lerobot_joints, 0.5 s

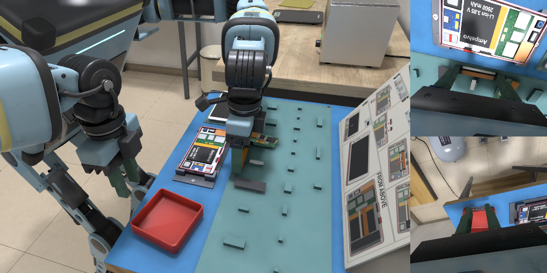R joints 148 54 -113 138 94 -76 73, 376 -208 69, 9 2 -100, -15 99 0, 29. L joints 124 12 -97 87 93 -83 83, 517 6 20, 0 0 -100, -15 99 0, 83. Torso joints 341. Base. Camera 689 -484 468, -37 70 -61, 89 45 -4
{"right_j1.pos": 147.5, "right_j2.pos": 53.7, "right_j3.pos": -112.7, "right_j4.pos": 138.0, "right_j5.pos": 94.2, "right_j6.pos": -76.3, "right_j7.pos": 73.0, "right_grip.pos": 26, "left_j1.pos": 124.2, "left_j2.pos": 12.1, "left_j3.pos": -97.2, "left_j4.pos": 86.9, "left_j5.pos": 93.2, "left_j6.pos": -83.5, "left_j7.pos": 83.0, "left_grip.pos": 76, "t1.pos": 341.2, "forward.pos": 0.0, "left.pos": 0.0, "turn_left.pos": 0.0}

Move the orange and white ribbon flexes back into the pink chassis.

{"right_j1.pos": 147.5, "right_j2.pos": 53.8, "right_j3.pos": -112.7, "right_j4.pos": 138.0, "right_j5.pos": 94.2, "right_j6.pos": -76.3, "right_j7.pos": 73.0, "right_grip.pos": 27, "left_j1.pos": 126.2, "left_j2.pos": 12.0, "left_j3.pos": -94.8, "left_j4.pos": 95.9, "left_j5.pos": 94.4, "left_j6.pos": -85.7, "left_j7.pos": 92.2, "left_grip.pos": 69, "t1.pos": 341.2, "forward.pos": 0.0, "left.pos": 0.0, "turn_left.pos": 0.0}
